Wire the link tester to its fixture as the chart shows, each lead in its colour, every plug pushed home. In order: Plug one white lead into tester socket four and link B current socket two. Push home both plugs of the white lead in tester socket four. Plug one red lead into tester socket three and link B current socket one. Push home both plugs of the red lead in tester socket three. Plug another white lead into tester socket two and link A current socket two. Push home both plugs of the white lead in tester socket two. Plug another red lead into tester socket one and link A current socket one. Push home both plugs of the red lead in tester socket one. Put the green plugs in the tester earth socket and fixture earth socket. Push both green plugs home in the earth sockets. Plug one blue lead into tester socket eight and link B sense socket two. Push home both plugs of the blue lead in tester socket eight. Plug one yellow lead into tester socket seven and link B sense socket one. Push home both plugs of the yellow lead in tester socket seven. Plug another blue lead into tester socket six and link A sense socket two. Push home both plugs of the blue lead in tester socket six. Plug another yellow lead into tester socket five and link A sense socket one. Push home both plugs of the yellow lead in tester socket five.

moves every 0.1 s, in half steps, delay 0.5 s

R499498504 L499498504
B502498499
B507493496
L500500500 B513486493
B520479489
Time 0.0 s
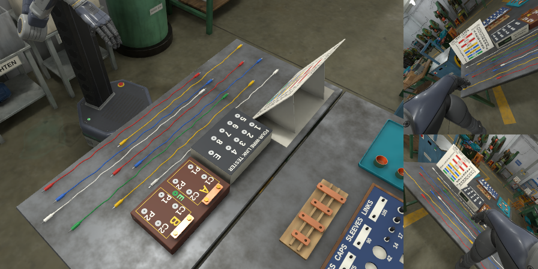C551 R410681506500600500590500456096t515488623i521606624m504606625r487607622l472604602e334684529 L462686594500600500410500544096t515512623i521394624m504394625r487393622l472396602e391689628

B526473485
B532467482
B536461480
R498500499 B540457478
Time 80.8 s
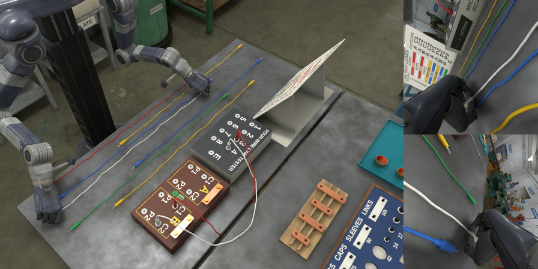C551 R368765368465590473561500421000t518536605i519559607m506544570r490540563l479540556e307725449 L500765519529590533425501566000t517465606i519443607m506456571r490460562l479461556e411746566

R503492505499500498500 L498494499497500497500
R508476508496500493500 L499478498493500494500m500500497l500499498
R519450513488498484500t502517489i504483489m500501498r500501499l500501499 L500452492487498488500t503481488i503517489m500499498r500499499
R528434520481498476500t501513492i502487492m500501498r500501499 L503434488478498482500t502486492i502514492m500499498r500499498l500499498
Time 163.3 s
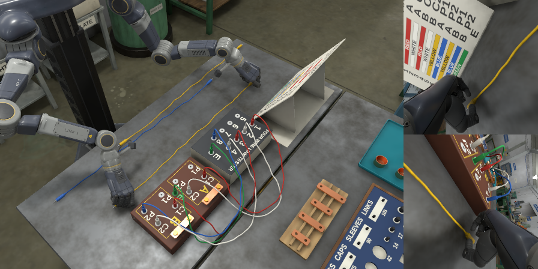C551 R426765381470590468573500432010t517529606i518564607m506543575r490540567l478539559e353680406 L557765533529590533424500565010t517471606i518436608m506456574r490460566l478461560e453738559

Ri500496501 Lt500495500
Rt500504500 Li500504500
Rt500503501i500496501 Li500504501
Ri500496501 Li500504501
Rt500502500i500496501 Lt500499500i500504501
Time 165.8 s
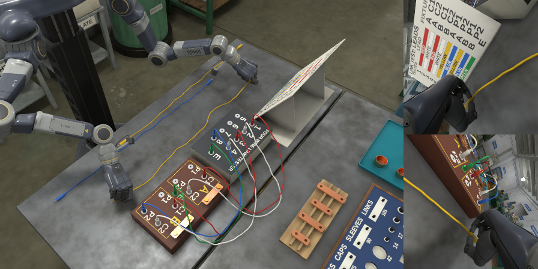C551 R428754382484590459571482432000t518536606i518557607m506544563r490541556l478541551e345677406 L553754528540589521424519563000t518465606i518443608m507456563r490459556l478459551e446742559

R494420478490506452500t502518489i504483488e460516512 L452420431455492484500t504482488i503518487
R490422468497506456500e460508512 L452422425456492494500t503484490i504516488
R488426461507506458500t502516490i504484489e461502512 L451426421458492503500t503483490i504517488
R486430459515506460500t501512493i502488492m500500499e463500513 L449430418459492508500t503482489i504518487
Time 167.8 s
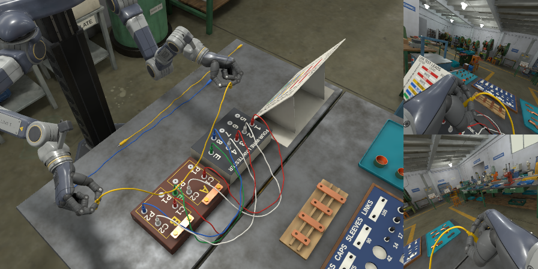C551 R442683336584550478482487403000t517536605i519557607m506545563r490543556l478542551e337672407 L527683437522552417402512482000t517464605i518443608m507455562r490457556l478458551e458718515

R575574570t503517490i504482488e557540513 L515560498501500498500
R564578577t502512493i503486491m500500499r500501499e544542514 L505562503t503484491i504517488
R555580581499500502500t501508496i502490494l500501499 L495566509t503489494i503513491r500500499
R544578584 L485564517t502493497i502509494m500499499r500499499
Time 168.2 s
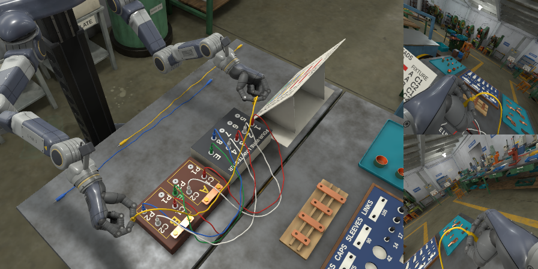C551 R466686329589544485483500401000t518537606i519557607m506545563r490543556l478542551e361673407 L543685422507544411400499492000t517464605i518443608m507455562r490457556l478458551e465707511

R525576592499502502500e515552514 L470564527502500501500
R503572596499502502500l501499501e495550511 L454562539t501493497m500500501
R472560596e467552506 L436554555
R447552591499500502500t501510495i502489493m500500501e447552504 L422548566502500499500t501491495i502510493r500501500
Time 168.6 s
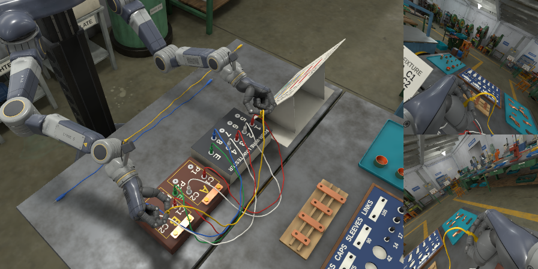C551 R481702344588545484482500402000t518536606i519557608m506545562r490543556l478542551e369682409 L546699421507545411400500492000t517464605i518443608m507455562r490457556l478458551e463713514

R435558580t502512494i503487492r500499500e440572515 L420554568t501488494i502512492
R437566566t502514492i503485490e443584528 L428564559502502501500t501486493i503514491
R451570543502500501500t502516491i504483488e456584540 L449572542t502484491i503515489
R469568523t502518490i504482487e473568540 L470570525t503483490i501517487
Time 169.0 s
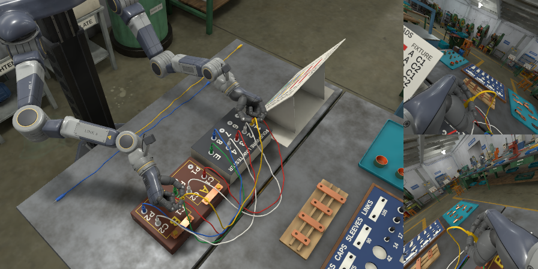C551 R484720367587546483481500402000t518536606i518557608m506545562r490544555l478542550e367694411 L536714430507546411400499492000t518464606i519443608m506455563r490456555l478458550e454727522

R484556512t502517490 L484558514t503484491i503516488
R491538504t502513494i503486491m500500499r499501499l500501500 L492540508t502488494i503512492m500500499r499499500
R495518503t501508497i502490494l500501499 L497518503t501493497i502508495r499499499
L499504502
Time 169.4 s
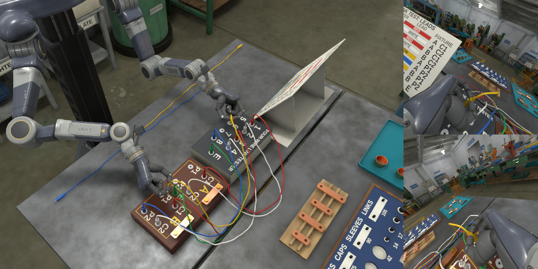C551 R472732380587546483481500402000t518536606i519557608m506545563r490543555l478542551e354710417 L522726441507547412400500492000t517464606i521444608m506455563r490457555l478458550e441739535

hold
Rr500500501l500499501 Lr500500501
hold
hold
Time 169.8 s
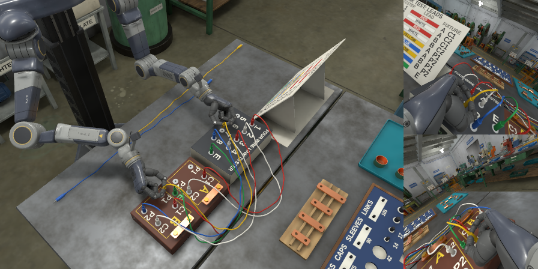C551 R469743382587547483481500402000t518536606i519557608m506545562r490543555l478542550e352717421 L519737444507547412400500492000t518464606i519443607m507455562r490457555l478458550e437742539

hold
hold
R497504505496498499500 L495504503
R494508507492498498500e494520515 L493508502
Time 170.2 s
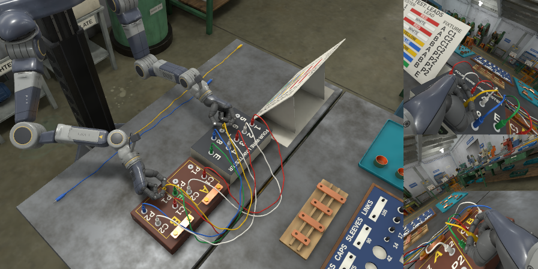C551 R469743382587547483481500402000t518536606i520557608m506545562r490544555l478542550e352717421 L519737444507547412400500492000t518464606i520443608m507455562r490456556l478458550e437742539

Re496518514 L495506503
R497500503496500499500
hold
hold
R499498502 L498500501
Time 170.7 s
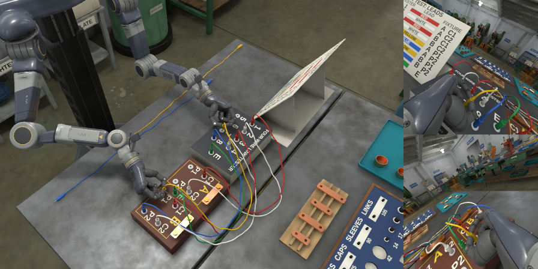C551 R468744382587546483482498402000t518536606i520557608m506545562r490544556l477542551e351719423 L519738444507547412400500492000t518464606i520443608m507455562r490456556l478458551e436742540

Re502510509 L497502503
R499500502
R497502503e501514513 L499502504
R497504503e501512511 L499504502
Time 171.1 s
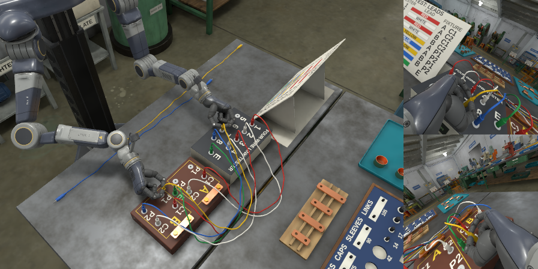C551 R468744383587545482482496402000t518536606i520557608m506545562r490544556l477542551e351720424 L518738444507547412400500492000t518464606i520443607m507455562r490456556l478458551e436742540

R498504501e501506504 L499504504
Re502500501 L499502504
R496502501499500502500 L498502506
R493502502497498503500t502508496m500500501 L500504508502500499500t502492496i501510493m500500501
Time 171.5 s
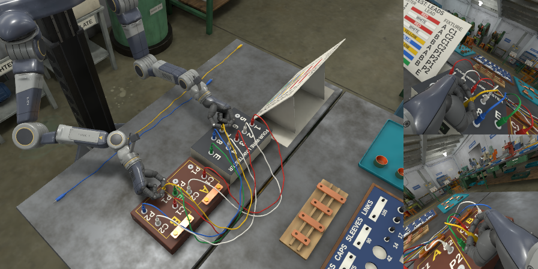C551 R468745383587545482482496402000t518536606i520557608m506545562r490544556l477542551e351723426 L518739444507547412400500492000t518464606i520443607m507455562r490456556l478458551e436742540

R493502502t502509496i501489493l501500500 L499504510t502490495i501511492
R493504502495500503500t501512494i501487491 L499504510502502499500t502487494i502513491
R491504502495498503500t501514493i502486490 L499504510t501485492i502515489
R491504502497498503500t501516492i502484489 L499504510502500499500t501483491i501516489
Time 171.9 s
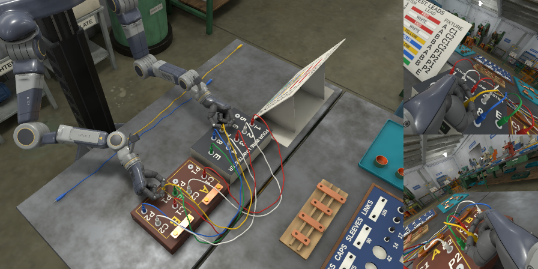C551 R467745383587546482482496402000t518536606i520557608m506545562r490544556l477542551e351723426 L518739445507547412400500492000t518464606i520443608m507455562r490456556l478458551e436742541

R492504500497500503500t501518490i502483487 L497504510502500499500t501481489i502518487
Rt501520488i503481486 Li503518487
R495504503499500502500 L497506505
L497506503502500501500
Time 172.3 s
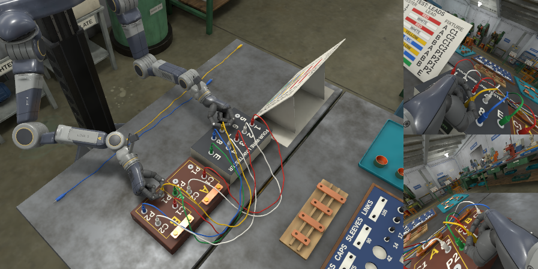C551 R466746383586547481483492402000t519536606i520557608m506545563r490544556l478542551e349723427 L518740446507548413400501493000t520464606i521443607m506455563r490456556l478458551e435743541

hold
hold
R499506504501500502500 L497508503
R499508504501500504500 L497510503504500501500
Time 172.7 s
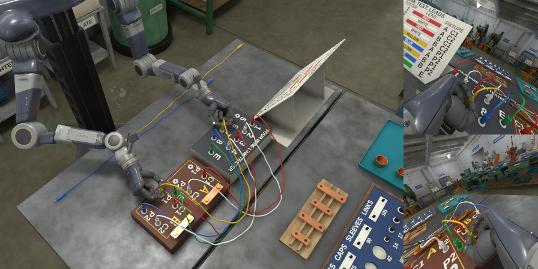C551 R465746382586548481484490402000t520536607i519557607m506545563r490544556l478542551e349723427 L518740447507548413400503493001t519464606i519443607m506455563r490456556l478458551e435743542

R499508504501500504500 L497512503508500502500
R499510504502500507500 L495510503508500502500
R499510504502500507500 L495512503508500502500
R497510503502500507500 L498512501506500502500
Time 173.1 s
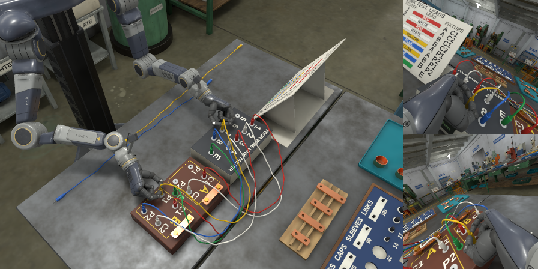C551 R465746382586548481484490402000t520536607i519557607m506545563r490544556l478542551e349723427 L519740447507549413400503493001t519464606i519443607m506455563r490456556l478458551e435743542

hold
hold
R499510504
hold
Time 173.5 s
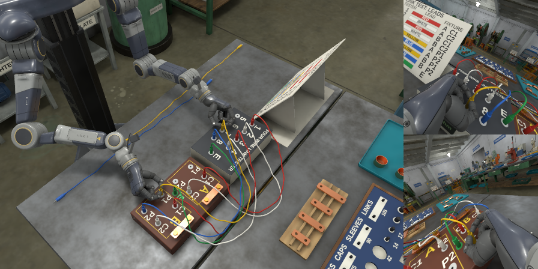C551 R465747382584551481484490402000t520536607i519557607m506545563r490544556l478542551e349722426 L518741447507552415400503493001t520464607i519443607m506455563r490456556l478458551e435743541

R499508504
R499502504 L496504501
R499498504t499515492i503485490 L496500501t500486492i503514491
R499496504t500505497i501494497 L496498501t500495497i501505497
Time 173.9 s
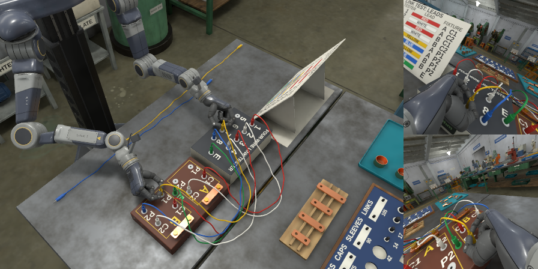C551 R465747382583552482484490402000t520536607i519557607m506545563r490544556l478542551e350722425 L519741447507553415400503493001t520465607i519443607m506455563r490456556l478458551e436743541

Rt500499500i500501500 Lt500501500i500499500
Rt500498500i500502500 L497498503502500501500t500502500i500498500
Rt501497501i500504500 Lt501504502i500497500
Rt501497500i500503500 Lt501503500i500497500
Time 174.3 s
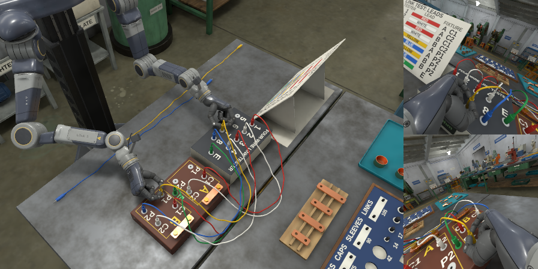C551 R465747382583553482484491402000t520536607i519557607m506545563r490544556l478542551e350722425 L519741447507553416400503493001t520465607i519443607m506455563r490456556l478458551e436743541

Lt500502500i500497500
Rt499499499i500502500m500499505r500500503l500499501 Lt499500499m500501505r500500503l500501501
R499496502501500502500t498500499i499502500m500499506r500498506l501498505 Lt498500499i499499500m500502507r500502506l501502505
R504490501508502510500m500500506r501496505l500499504 L499490496510500503500m500502508r500503507l500501504
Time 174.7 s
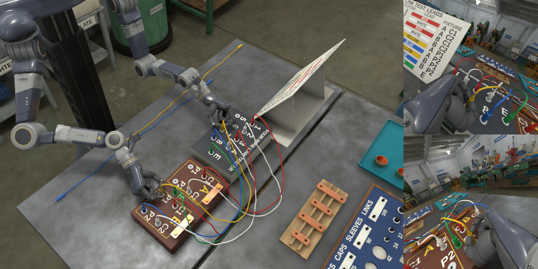C551 R465747383583553482484491402003t520534607i519559608m506545563r490544556l478542551e349722425 L518741447507554416400503493003t519466607i519441607m506455563r490456556l478458551e436743541

R511484499513504520500t498500500m500500506r500498505l500499503e534458468 L499482489522500504500m500500506r500501504l501501506
R515480500514506524500m500499505r500500502l501498503e545450464 L500480485526500505500m500500502r500500502
R515480504515506523500m500500502r500500502l501499503e546456475 L497482489524498504500t499500500m500500502r500500502l501501504
R512486524511502513500m500500502r500500502e534478490 L479486494514498502500m500500502l500500502
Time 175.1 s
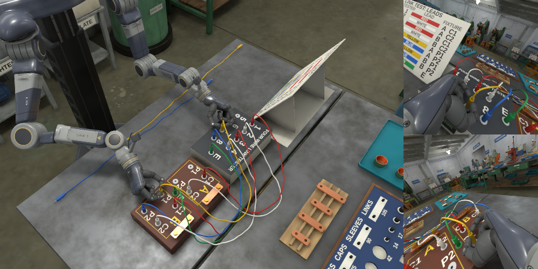C551 R465747383583553482484491402007t520531607i519562608m506544565r490543558l478541552e350721425 L518741447507554416400502493007t520468607i519438607m507456566r490457558l478459551e436742541

R508494539r500500502l500500502e518496501 L461494498504500501500
R502506532r500500502 L471506500r500501501
R501514513l500500501 L489514501
R500520500 L499520502
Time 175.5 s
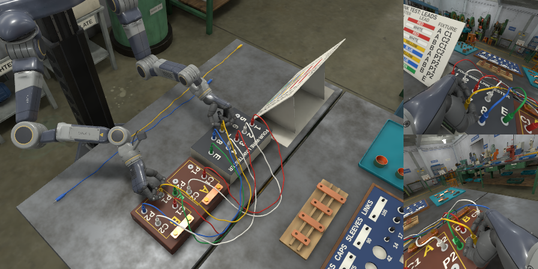C551 R468744382574566485482498402007t518532606i518563608m506543573r490541563l479538557e358712419 L518738445506566425400501493006t518468606i518438607m507457572r490459563l479461558e441739534

R500520500 L501520502
R498522501 L501524502
R498528499 L503528503m499499501
R501530496i499500500m499500502 L506532502
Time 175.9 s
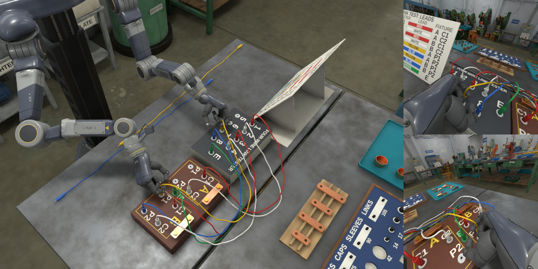C551 R469744388571569487481500402007t518531606i518563608m506544574r490541566l478538559e360713419 L513738444505569428400500493006t518468606i518438608m507457574r490459565l478461559e439740534

R501532496 L506534502i499498501
R501526496 L506532502m500500502
R501528496i498501501m500500503 L506530502i499498502
Li498497502m500499503
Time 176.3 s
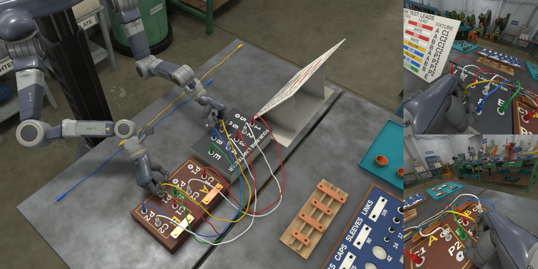C551 R469746388571569486482499402007t518531606i519562607m506544573r490541566l478539559e360714420 L513740445506568427400502493006t518468606i518438607m506457573r490460566l478461559e438740535

R501528498i498502502m500501504 Lm500499504
Ri498503502
Rm500501504 L504530501i498496502
R501526498t500496500i497507502m500501504 L504526501t500505500i497492502
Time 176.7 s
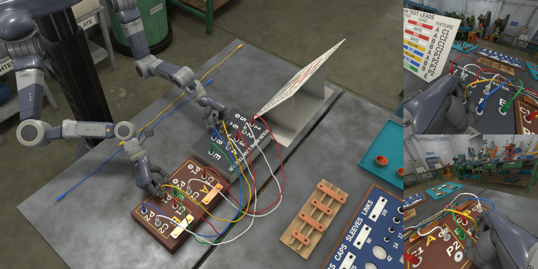C551 R468747387571569486482498402006t518531606i519561607m506543572r490541566l478539559e360715420 L514741445507568427400503493005t517468606i519439607m506457572r490460566l478461559e438740535

R501506496506502502500t500495501i496510502e500494494 L504508501i497490502m500498504
R502486494t500496500i496510501m500501504e501486490 L506488500i497489502
R499478487i496509501e498486491 L516480500i497490502
R496476482i497505500m499501501 L520476503i498494501
R485482486i500498499 L514482516i500503499m500500501
R470490490i501495499 L513488528i501505498m500501499
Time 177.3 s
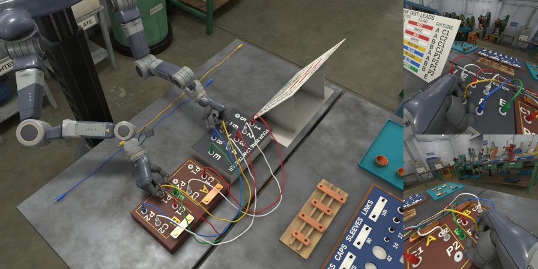C551 R468747388571569486482498402008t518529606i518563607m506543574r490541566l478539559e360714420 L513741445507569428400502493009t517471606i518437607m506457574r490460566l478461559e439740535

R454488500m500500498 L510490546500500500500i501505498m500501498
R444482510e448504501 L507482558
R441468513e447498498 L510468563
R441456511499498502500t500502500i500496500e450492495 L513458561t500498500i500504500m500500499
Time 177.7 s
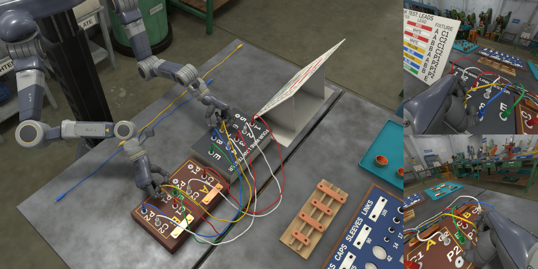C551 R468744384570570486481500402017t518527606i516573609m506544577r490541566l478539559e358712418 L517738445505569428400500493017t518473606i516426609m506455577r490460566l478461559e441739533

R444460510497494510500t499501499i500497498m500500499e455482492 L507462558509504498500t499499500i500502500m500500499
R446470508495490517500t500507497i501491496m501500497r500500498l501501498e458472489 L500470556518506496500t500493498i501508497m500500497r500500498l501500498
R440480507496486524500t500500499i501498499m501500500r500499500l501501500e456464486 L492478560524508496500t500500499i500502500m500500499r500500501l501500500
R434486505494484529500t501505498i501494498m500500499r500500498l500501499 L489488565528510495500t501494498i501507497m500500498r500500499l500500499
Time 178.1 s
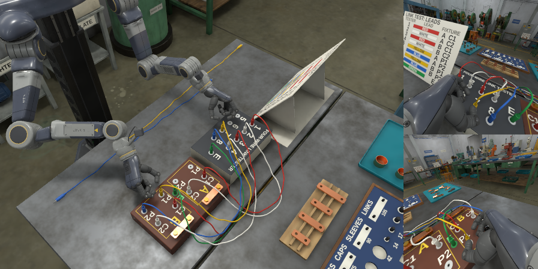C551 R456739385571569487481500402014t518527606i517568608m506544575r490541566l478539559e347713418 L520733457505569428400500493014t518473606i517432607m506456575r490460566l478461559e441740537

R432492505494484531500t500498502i499503502m500500502r500500501l500500501 L486494569531512494500t500502502i499498502m500500502r500500501l500500501
R431496504494484531500 L486500569533510494500
R431500504494482531500m500500501e452454495 L486504569532510496500i499496502r500500501
R431502502494482531500 L486506569530512496500
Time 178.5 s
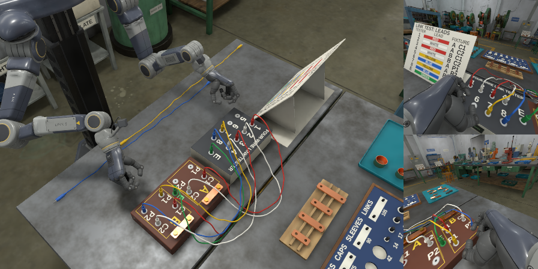C551 R443733386563577489488496401007t517531604i518562606m507544573r490540565l479539558e337707416 L520727470504577436400503497007t517469605i518438606m506456573r490460565l479461558e443740539

R434504501494482531500 L486508569531512494500
R433506503494484531500 L486510569533510494500
R433508503494484531500 L486514567532510496500
R433510503494482531500e461458508 L487518565530510496500
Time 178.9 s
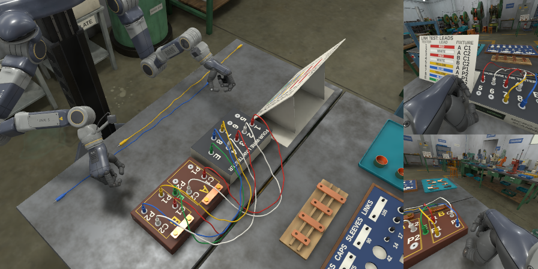C551 R427732387545589492502489401010t517529606i518564607m507544574r490540566l479539559e325699415 L517727485504590456400507506009t517470607i518436608m506456574r490460566l479461559e445740541

R435514501494482531500e464458509 L487524565531510494500
R435518501494484531500e468464510 L485530562533512494500
R437524504494484531500e470468511 L486534560533512494500
R439528504494482531500e474472512 L487536557530510496500
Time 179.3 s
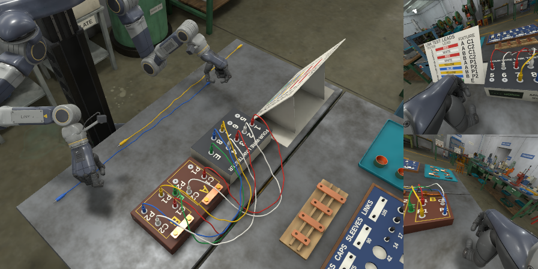C551 R412734387523597491518487403010t517529606i518564607m506544574r490540566l479539559e316691416 L514729501505597478402508516010t517471607i517435608m506456574r490460566l479461559e444741545

R441530503494482529500e480474511 L490540553530510496500
R444534501494484529500e483476508 L490546551531510494500
R446540502494484531500e491482504 L489550549531510494500
R449542503494484531500e496488501 L490550545531510494500
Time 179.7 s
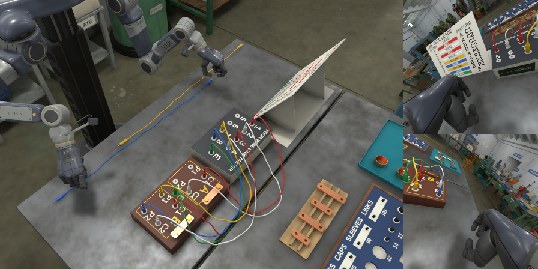C551 R398738387504599489532488406010t517529606i518564607m506544574r490540566l479539559e308683419 L511735514508600498404508526010t517471607i517435608m506456574r490460566l479461559e438744550

R455540505493486527500e498492499 L492548537528510495500
R462538502494488523500 L494544531522508496500
R470534502495490517500 L495536526515506498500
R478528504497494510500 L497528520509502498500
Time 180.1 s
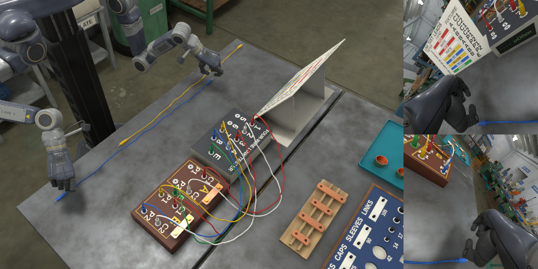C551 R385745387483597483546493412010t517529606i518564607m506544574r490540566l479539559e304678421 L509744526513597521406505534010t517471607i517435608m506456574r490460566l479461559e427746556

R487514503 L497516512
L498506506
R499498502
hold
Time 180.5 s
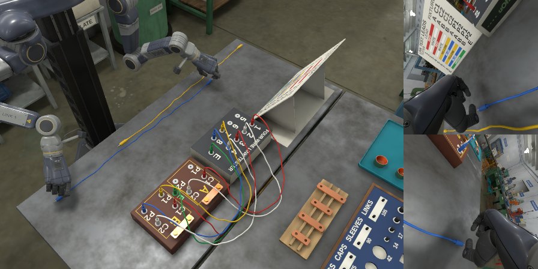C551 R375754387466591476556499417010t517529606i518564607m506544574r490540566l479539559e304677421 L508754534518591538409501541010t517471607i517435608m506456574r490460566l479461559e418747560

hold
hold
R499512502 L499512502
R499524502 L499524502
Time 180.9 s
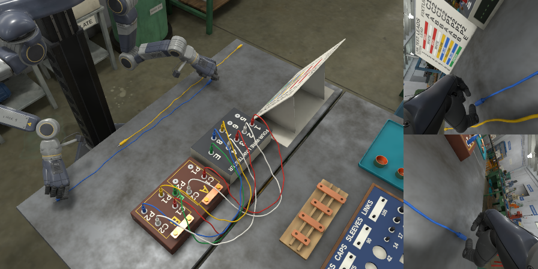C551 R372757387464590475558500418010t517529606i518564607m506544574r490540566l479539559e303678422 L507757536518590540409500542010t517471607i517435608m506456574r490460566l479461559e416746561

R501534504 L499532502
R499536504 L500534500
R499528502 L499528502
R499518502e507506496 L499520502
R499508502e505498495 L499510502
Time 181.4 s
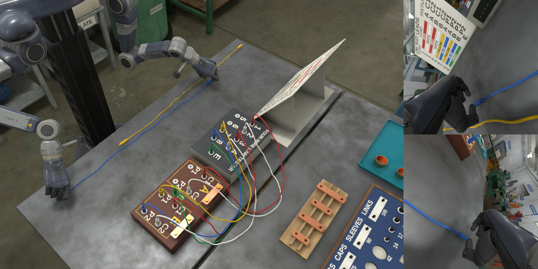C551 R372760387464590475558500418010t517529606i518564607m506544574r490540566l479539559e303680422 L507760536518590540409500542010t517471607i517435608m506456574r490460566l479461559e414746561

Re502502499
Ri500500501
Rt500504501i500497502 Lt500496500i500504500
Ri500496501 Lt500495500
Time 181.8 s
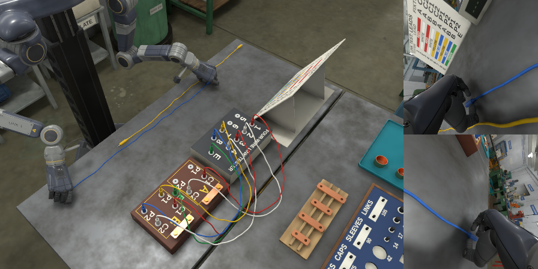C551 R372765387464590474558500418010t517529606i518564607m506544574r490540566l479539559e304684422 L507765536519590540409500542010t517471607i518436608m506456574r490460566l479461559e412746562

Li501504500
Rt501503500i501496501 Li501504501
Ri500496501 Li500504501
Ri500496501 Lt501499500i500504501
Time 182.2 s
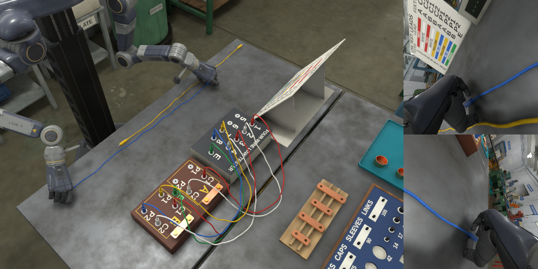C551 R372765387465590474558499418009t517530606i518564607m506544574r490540566l479539559e304684422 L507766536519590540409501542009t517470606i518436607m506456574r490460566l479461559e412746563

Rt501499500i500501501 Lt501499499i500502499
Rt501505497i501494497m500500499r500500499l500500499 Lt502491495i502508495m500500497r500500498l500500498
Rt502513493i502488493m500500497r500500497l500500497 Lt502484491i503515491r500500497
Rt503518490i504483490 Lt502483490i503516490m500500497l501500497
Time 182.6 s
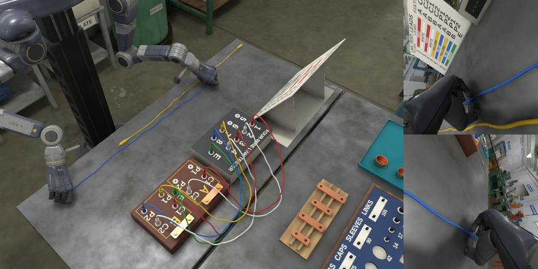C551 R373765387465590474558499418002t517534606i518560607m506544574r490540566l479539559e304684422 L508766536519590540409501542002t517466606i518440607m506456574r490460566l479461559e412746562

Rt502516491m500500497r500500497 Lt502482490i503518490m500500497r500500497
Rt503517490i504482490m500500497r500500497l501501498 Lm500500497r500500497l501499498
Rm500500497l501501498 Lt502482489i503518489m500500497l501500498
Rt502518490m500500497r500500497l501501498 Lm500500497r500500497l500500498
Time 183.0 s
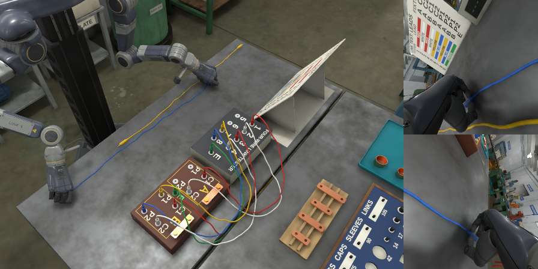C551 R373766387465590474558499418000t517536605i518559606m506544573r490540565l479539558e304684422 L508766536519590540409501542000t518464605i519442606m506456572r490460564l478461558e412746562

Rm500500497l500500498
R498504506m500500497r500501497l500500498 L497504503m500500497r500499497l500500498
R502492507499500498500 L498492499498500499500
R508476508496498493500m500500497l500501498 L497474495493500494500m500500497r500499498l500499498
